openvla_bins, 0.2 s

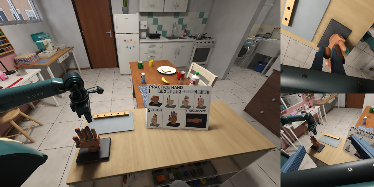R 226 -19 137, -67 -11 74, 69 -45 56, 110. L -249 121 527, -1 79 61, 40 56 -72, 17. Base. Camera 636, 0 -81 -59

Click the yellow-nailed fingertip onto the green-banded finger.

128 128 128 128 128 128 255 117 135 105 128 157 149 0 128 128 128
